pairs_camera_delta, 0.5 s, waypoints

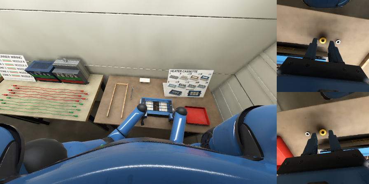R 306 260 849, 0 53 85, -100 -4 3, 34. L 27 238 862, 0 53 85, -99 -12 7, 34. Base. Camera 897, 0 -53 -85

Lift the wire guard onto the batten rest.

R: position x=-13 y=-87 z=-27 rotation rx=-0.3 ry=-25.1 rz=-40.2 grip=+41 | L: position x=+24 y=-84 z=-29 rotation rx=+0.2 ry=+25.0 rz=+39.9 grip=+40 | base forward=+0 left=+0 turn_left=+0.0
